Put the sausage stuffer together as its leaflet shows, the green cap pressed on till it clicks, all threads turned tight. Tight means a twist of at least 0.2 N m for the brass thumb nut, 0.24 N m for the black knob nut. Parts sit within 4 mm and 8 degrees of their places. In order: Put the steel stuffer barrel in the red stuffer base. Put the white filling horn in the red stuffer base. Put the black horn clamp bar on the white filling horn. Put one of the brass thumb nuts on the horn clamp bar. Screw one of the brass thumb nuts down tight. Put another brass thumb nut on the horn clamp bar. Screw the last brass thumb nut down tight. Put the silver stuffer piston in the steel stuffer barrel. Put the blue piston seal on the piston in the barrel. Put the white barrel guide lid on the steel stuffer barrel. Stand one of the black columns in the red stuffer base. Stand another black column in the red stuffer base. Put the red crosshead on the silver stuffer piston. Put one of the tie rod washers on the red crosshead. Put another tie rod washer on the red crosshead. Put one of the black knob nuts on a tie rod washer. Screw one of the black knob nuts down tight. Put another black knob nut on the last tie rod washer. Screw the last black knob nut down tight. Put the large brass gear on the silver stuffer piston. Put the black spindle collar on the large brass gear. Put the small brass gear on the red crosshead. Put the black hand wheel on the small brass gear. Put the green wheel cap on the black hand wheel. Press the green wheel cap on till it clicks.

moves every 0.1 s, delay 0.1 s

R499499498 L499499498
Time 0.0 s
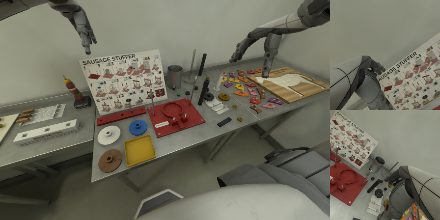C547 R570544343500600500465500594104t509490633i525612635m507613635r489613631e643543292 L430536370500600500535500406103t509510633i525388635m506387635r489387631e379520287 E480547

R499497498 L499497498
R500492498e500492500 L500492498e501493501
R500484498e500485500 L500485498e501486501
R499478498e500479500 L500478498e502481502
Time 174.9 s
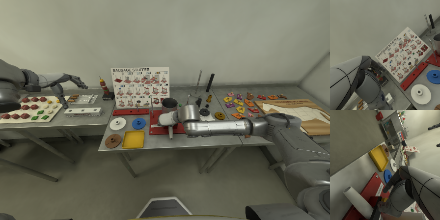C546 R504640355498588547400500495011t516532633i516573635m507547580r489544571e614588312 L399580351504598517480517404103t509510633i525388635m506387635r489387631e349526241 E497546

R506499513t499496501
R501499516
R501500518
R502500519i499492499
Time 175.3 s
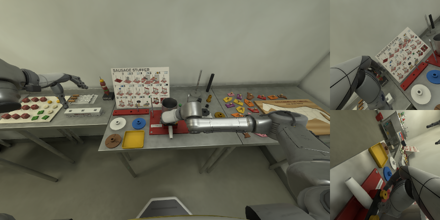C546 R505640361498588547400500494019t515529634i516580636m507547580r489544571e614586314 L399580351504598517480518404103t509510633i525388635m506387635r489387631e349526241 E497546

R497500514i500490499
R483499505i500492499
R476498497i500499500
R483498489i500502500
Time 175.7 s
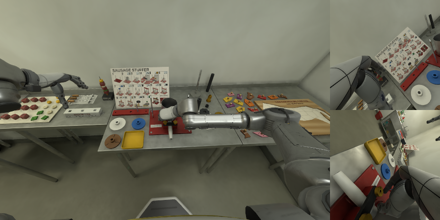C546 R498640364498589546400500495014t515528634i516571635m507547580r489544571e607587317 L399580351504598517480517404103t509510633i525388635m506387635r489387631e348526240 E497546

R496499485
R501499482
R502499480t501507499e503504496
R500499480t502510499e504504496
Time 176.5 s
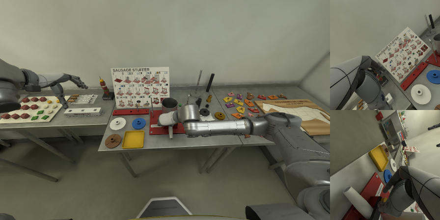C546 R504639355498588547400500495011t516532633i516573635m507547580r489544571e614588312 L399580351504598517480517404103t509510633i525388635m506387635r489387631e349526241 E497546

R507500513t499496501
R501500516
R501500519
R502500519i500492499
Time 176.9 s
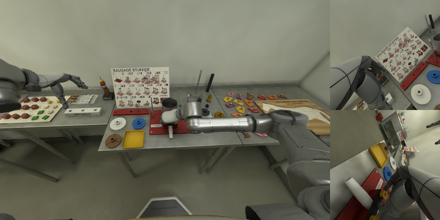C546 R505639361497588547400500494019t515529634i516580636m507547580r489544571e614585315 L399580351504598517480518404103t509510633i525388635m506387635r489387631e349526241 E497546

R497500514i500490499
R483499505i500492499
R475498496i500498500
R483498489i500502500
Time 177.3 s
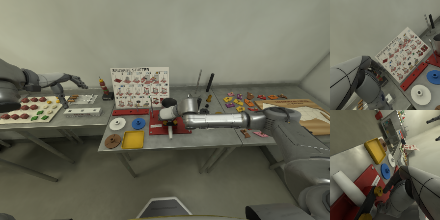C546 R497639363498588547400500495015t515528634i516571635m507547580r489544571e607586318 L399580351504598517480517404103t509510633i525388635m506387635r489387631e349526240 E497546

R496499485
R502500482
R502500480t501506499
R500499480t502510499
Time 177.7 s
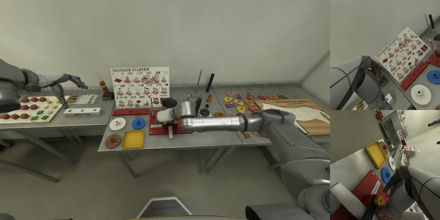C546 R498640358498588547400500495024t513520635i516573635m507547580r489544571e608589315 L399580351504598517480517404103t509510633i525388635m506387635r489387631e348526240 E497546

R505499484t502512498
R518499492t502512498
R526500501t501506499
R518500509t500499500
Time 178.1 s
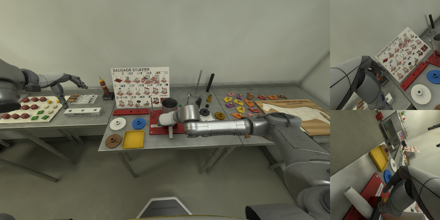C546 R505640355498588547400500495011t516532633i516573635m507547580r489544571e614588312 L399580351504598517480517404103t509510633i525388635m506387635r489387631e349526241 E497546

R507499513t499496501
R501499516
R501500519i499496500
R502500519i499492499
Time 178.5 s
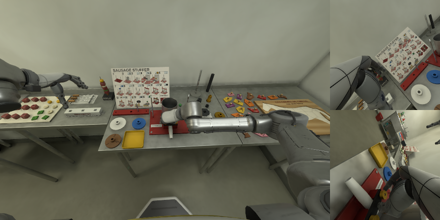C546 R505639361498588547400500494019t515528634i516580636m507547580r489544571e614585314 L399580351504598517480518404103t509510633i525388635m506387635r489387631e349526241 E497546

R497500514i500490499
R483499505i500492499
R475498497i500498500
R483498489i500502500
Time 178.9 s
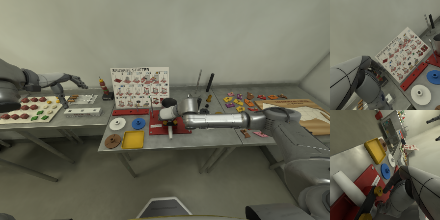C546 R498640364498589546400500495015t515528634i516571635m507547580r489544571e607586317 L399580351504598517480517404103t509510633i525388635m506387635r489387631e348526240 E497546

R496499485
R501500482
R502500480t501506499
R501499480t502510498
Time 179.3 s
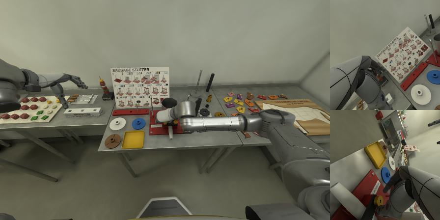C546 R498640357498588547400500495023t513520635i516573635m507547580r489544571e608589316 L399580351504598517480517404103t509510633i525388635m506387635r489387631e348526240 E497546

R505499484t502512498
R518499492t502512498
R526500501t501505500
R518500508t500499501
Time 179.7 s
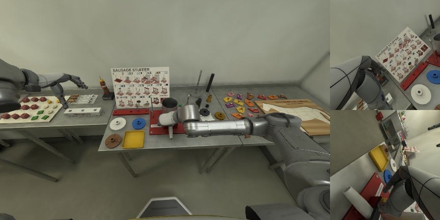C546 R504640355498588547400500495012t516532633i516573635m507547580r489544571e615588312 L399580351504598517480517404103t509510633i525388635m506387635r489387631e349526241 E497546

R506500513t499496501
R501499516
R501500519
R502500521i499493499
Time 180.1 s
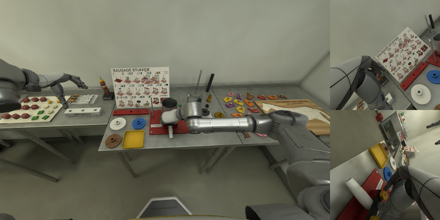C546 R505639361497588547400500494019t515528634i516580636m507547580r489544571e614585315 L399580351504598517480518404103t509510633i525388635m506387635r489387631e349526241 E497546

R497500516i500490499e491494509
R483499505i500492499e482501512
R475498496i500499500
R484499488i500502500
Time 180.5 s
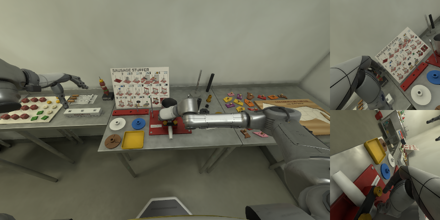C546 R497640363498588547400500495015t515528634i516571635m507547580r489544571e607585318 L399580351504598517480517404103t509510633i525388635m506387635r489387631e349526240 E497546

R496498485
R502500483
R502501479t501505499
R501500479t502509498
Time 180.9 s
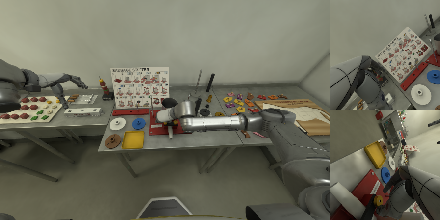C546 R498640358498588547400501495024t513519635i516573635m507547580r489544571e608588316 L399580351504598517480517404103t509510633i525388635m506387635r489387631e348526240 E497546

R499499483t502513498
R499500491t502512498
Rt501505500
Rt500500501
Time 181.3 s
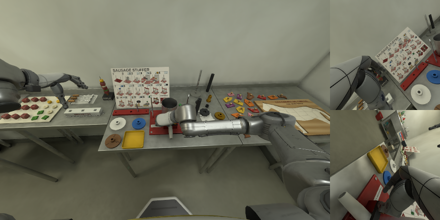C546 R498640354498588547400500495013t515530633i516573635m507547580r489544571e609590315 L399580351504598517480517404103t509510633i525388635m506387635r489387631e349526241 E497546

hold
R503499499t500498500
R506499498
R509499497t500498500
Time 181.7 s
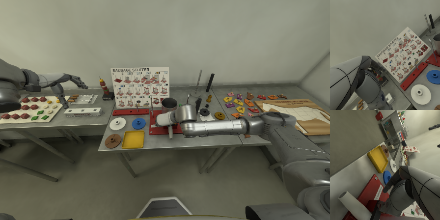C546 R498640354498588547400500495014t515529634i516573635m507547580r489544571e610590314 L399580351504598517480517404103t509510633i525388635m506387635r489387631e349526241 E497546

R510499497
R509500500
R505502503
R502503504
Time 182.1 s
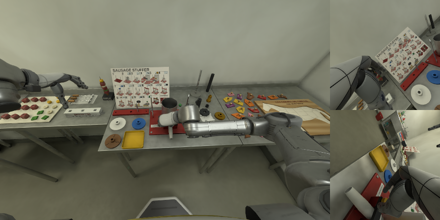C546 R501640354498588547400500495015t515528634i516573635m507547580r489544571e612589313 L399580351504598517480517404103t509510633i525388635m506387635r489387631e349526241 E497546

R500502504
hold
R501499500
hold
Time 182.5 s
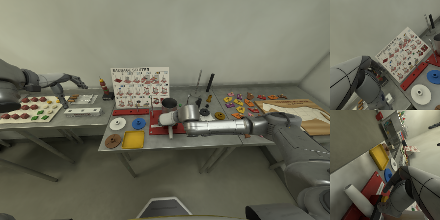C546 R501641356498588547400500495015t515528634i516573635m507547580r489544571e612589314 L399580351504598517480517404103t509510633i525388635m506387635r489387631e349526241 E497546

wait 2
R507499501
R512498501
R512498501
R510499500
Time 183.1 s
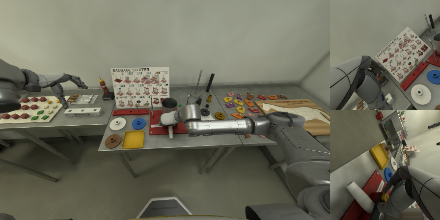C546 R504640356498588547400500495016t515528634i516575635m507547580r489544571e614587312 L399580351504598517480517404103t509510633i525388635m506387635r489387631e349526240 E497546

R509500501
R507500502i500494499
R506500504i500491499
R505500506i500488499
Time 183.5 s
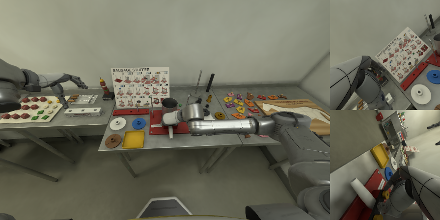C546 R506640357497588546400500494020t515528634i516582636m507547580r489544571e616586312 L399580351504598517480517404103t509510633i525388635m506387635r489387631e349526241 E497546

R505500507i500486498
R504500508i500484498
R505501509i500482497
R505501508i501481497
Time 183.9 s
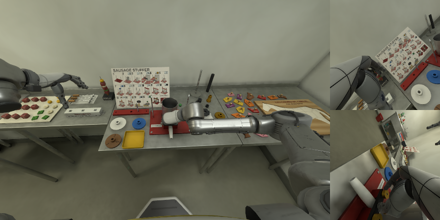C546 R506640358497589546400500493020t515528634i516582636m507547580r489544571e616585313 L400580352504598517480518404103t509510633i525388635m506387635r489387631e349526242 E497546

R506500507i501479496
Ri501478496
Ri501476495
Ri501475495
Ri501474494
R508501507i502473493
R509501508i502472493
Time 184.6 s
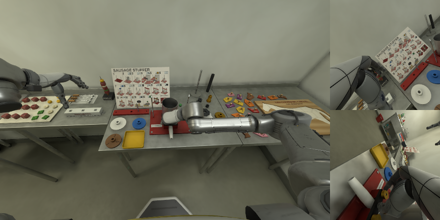C546 R506640358496589546400499493019t515528634i516580636m507547580r489544571e616585313 L400580352504598517480518404103t509510633i525388635m506387635r489387631e349526242 E497546

R510500509i503471492
R511500510i503470492
Ri503469491
Ri503467491
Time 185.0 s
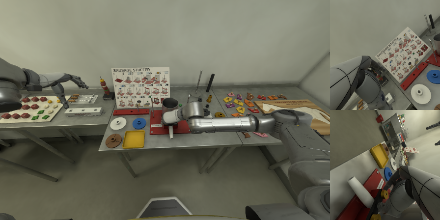C546 R506640359496589546400499492019t515528634i517580636m507547580r489544571e617584314 L400580352504598517480518404103t509510633i525388635m506387635r489387631e350527242 E497546

R511501509i503466490
Ri504465489
Ri504465489
R511500511
R511501512i504465489
R511501513i505464488
R511500513
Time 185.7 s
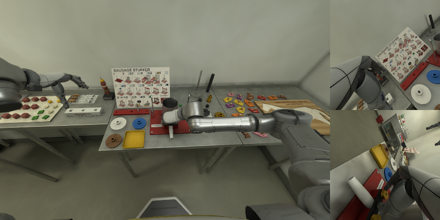C546 R506640359495589546400499492019t515528634i517579636m507547580r489544571e617584314 L400580352504598517480518404103t509510633i525388635m506387635r489387631e350527243 E497546

R512501513
hold
hold
R512501512
R512501514
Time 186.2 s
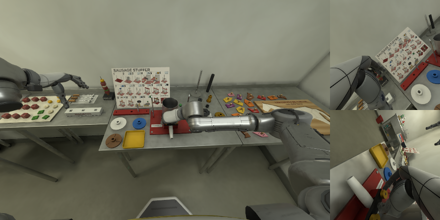C546 R506640360495589546400499492019t515528634i519579636m507547580r489544571e617584314 L400580352504598517480518404103t509510633i525388635m506387635r489387631e350527243 E497546

R512501515
R512502515
hold
Ri502463488
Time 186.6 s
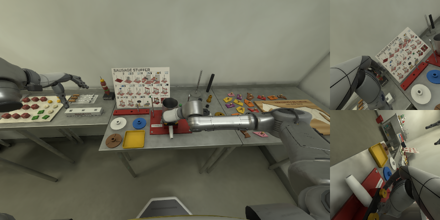C546 R506640361495589546400499492019t515528634i518581636m507547580r489544571e616583315 L400581352504598517480518404103t509510633i525388635m506387635r489387631e350527242 E497546

hold
hold
hold
R497498495t500497500i498501500
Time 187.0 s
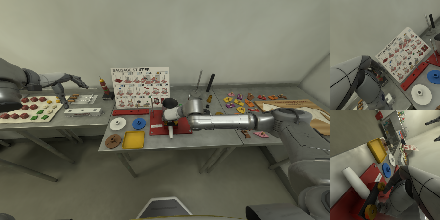C546 R508640363497588547400500495000t515532634i521546625m507547580r489544571e616583312 L400580351504599517480517404103t509510633i525388635m506387635r489387631e349526240 E497546

R488499497t499491501i495525509
R486500499t499491500i496529509
R487500501t499497500i496527507
R489502500i496533508
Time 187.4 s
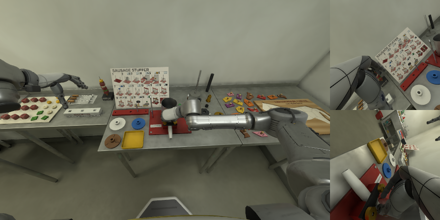C546 R504640364498588547400500495010t514523634i520551627m507547580r489544571e611584316 L399580351504598517480518404103t509510633i525388635m506387635r489387631e348526241 E497546

R490502500t500502500i495539509
Ri496538506
Ri496543506
Ri498529501
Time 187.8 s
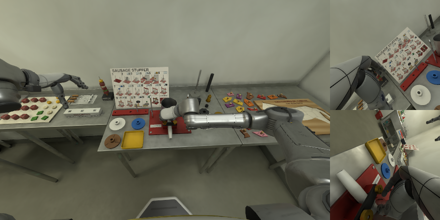C546 R502640364498589546400500495029t514524634i515591636m507547580r489544571e610585316 L399580351504598517480517404103t509510633i525388635m506387635r489387631e348526241 E497546

Ri501492500
Ri501481500
Ri501482499
hold
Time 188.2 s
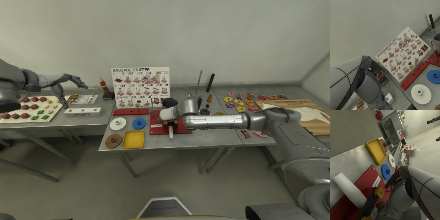C546 R502640364498588547400500495023t514524634i516580636m507547580r489544571e610585316 L399580351504598517480517404103t509510633i525388635m506387635r489387631e349526240 E497546

hold
R499500494i500499500
R498500489
R499499488
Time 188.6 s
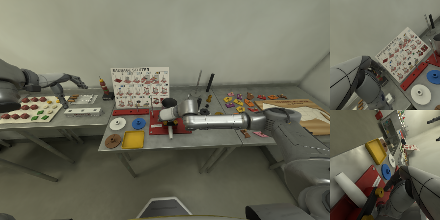C546 R501641362498588547400500495021t514525634i516578635m507547580r489544571e610586315 L399580351504598517480517404103t509510633i525388635m506387635r489387631e349526240 E497546

R501499490
R502500489
R502500487
hold
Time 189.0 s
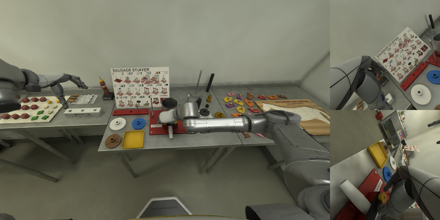C546 R501641358498588547400500495021t514525634i516578635m507547580r489544571e611588314 L399580351504598517480517404103t509510633i525388635m506387635r489387631e349526240 E497546

R501499496
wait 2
Rt500501500i500499500
R503500500t501504500i500496500
R507500500t501508499i501492499m500500499r500500499
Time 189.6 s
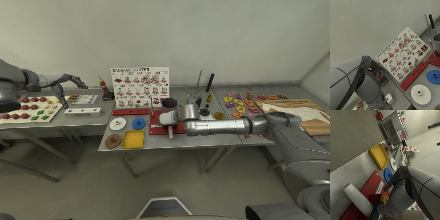C546 R501641356498588547400500495021t514525634i516577635m507547580r489544571e612588314 L399580351504598517480517404103t509510633i525388635m506387635r489387631e349526240 E497546

R511499500t500501500i500499500m500501500r500500501
R512499500500500501500t500499500i500499500
R510499500t500509498i501489498m500500499r500500499
R509500501t502521494i503475493m500500496r500500497
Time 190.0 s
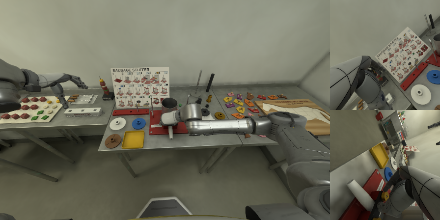C546 R505640357497588547400499495016t515530634i517578636m507548580r489544571e615587312 L399580351504598517480517404103t509510633i525388635m506387635r489387631e349526241 E497546

R508500503t502526491i504469490r500500497
R507500505t498490503i499497500m500500502r500500501
R508501507
R508501509t496481505r500500502
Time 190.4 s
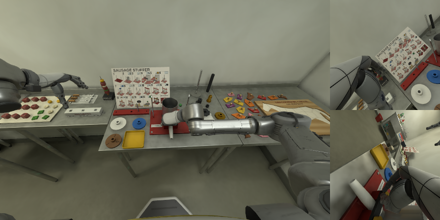C546 R506640357496589546400499494005t517540632i518576636m507547579r489543570e617586312 L400580351504598517480518404103t509510633i525388635m506387635r489387631e349526242 E497546

R505501509i498494499
R504501509501502499500i498490498
R504501508i498486498
Ri499484497
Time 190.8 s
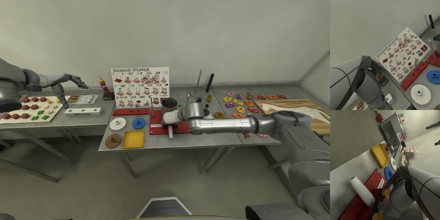C546 R506640358496589546400499494021t515528634i517583637m507547580r489543571e616585313 L399580352504598517480518404103t509510633i525388635m506387635r489387631e349526242 E497546

Ri499482497
Ri499480496
R506500506i499478496
Ri500477496
Ri501475495
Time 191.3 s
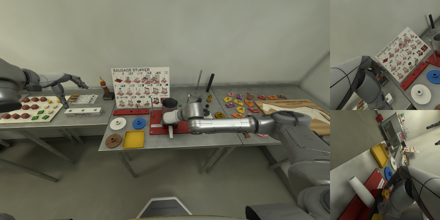C546 R506641358496589546400499493020t515528634i515582636m507547580r489543571e616585313 L400580352504598517480518404103t509510633i525388635m506387635r489387631e349526242 E497546

R507500507i502474495
R509500508i502473494
R510500509i503472494
R511500509i503471493
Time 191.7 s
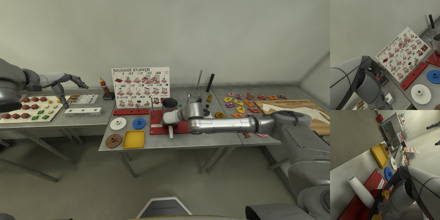C546 R506641359496589546400499493020t515528634i515581636m507547580r489543571e617585313 L400580352504598517480518404103t509510633i525388635m506387635r489387631e349526242 E497546

Ri503469492
Ri503467491
Ri504466491
Ri505464490
hold
R511500510i504464489
R511500511
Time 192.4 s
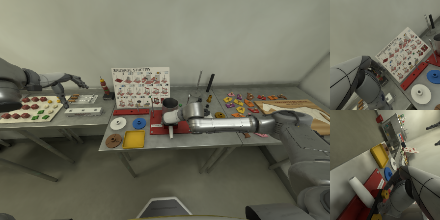C546 R507640359495589546400499492020t515528634i515581636m507547580r489543571e617585313 L400580352504598517480518404103t509510633i525388635m506387635r489387631e350527242 E497546

R511500512i505463489
R512500513i506463488
hold
hold
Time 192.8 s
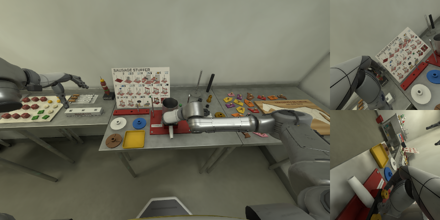C546 R507641359495589546400499492020t515528634i515581636m507547580r489543571e617584314 L400580352504598517480518404103t509510633i525388635m506387635r489387631e350527242 E497546

R512500511
hold
hold
R513500512
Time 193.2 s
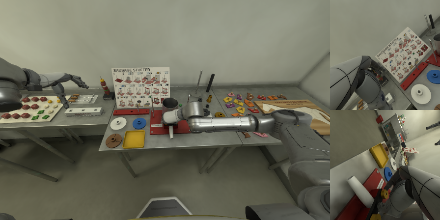C546 R506641359495589546400499492020t515528634i515581636m507547580r489543571e617584314 L400580352504598517480518404103t509510633i525388635m506387635r489387631e350527242 E497546

R513500513
R513500513
R512500512
hold
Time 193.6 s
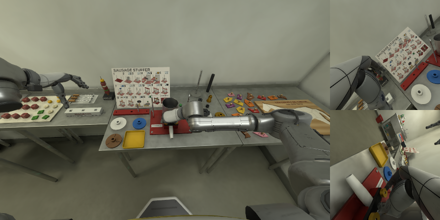C546 R507640362496588547400499493020t515528634i515581636m507547580r489543571e617584314 L400581352504598517480518404103t509510633i525388635m506387635r489387631e350527242 E497546

R513501508
hold
hold
R505500494t499496500i497515506
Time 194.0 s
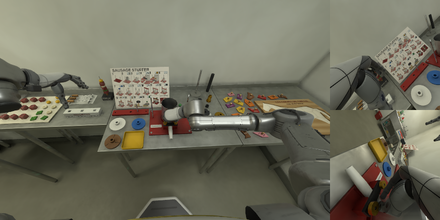C546 R508640363497588547400499495000t516532633i521545625m507547580r489543571e616583312 L400580351504598517480517404103t509510633i525388635m506387635r489387631e348526240 E497546

R508501495t498490501i495529510
R511502496t498488501i496528508
R512502496t497485502
R511503496t497481502i500511502
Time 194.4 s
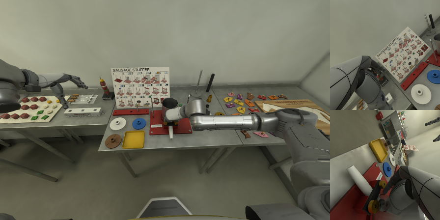C546 R511639363497588548400500494006t517538632i516573634m507547580r489543571e619582311 L400581351504598517480517404103t509510633i525388635m506387635r489387631e350526240 E497546

R509504496t496477503i500509502
Rt495473503
Rt495469503i500507501
Rt494466503
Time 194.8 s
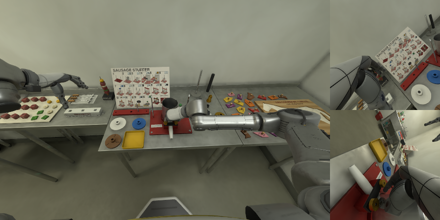C546 R511639363497588548400499495006t517539631i517575635m507547580r489543571e619582311 L400580351504598517480517404103t509510633i525388635m506387635r489387631e349526240 E497546

R507504496t494464503i500508501
Rt493461502i499508501
Rt493459502i499509501
Rt493459501
Rt498488499
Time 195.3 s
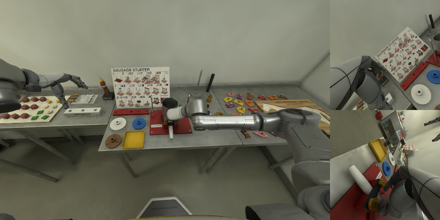C546 R512640363498588547400500495044t511505634i514583636m507547580r489543571e620582311 L400580351504598517480517404103t509510633i525388635m506387635r489387631e349526241 E497546

Rt503518501i502498500
R499501497t504525501i502496500
R499497497t503520500i502495499
R500493497i503495499
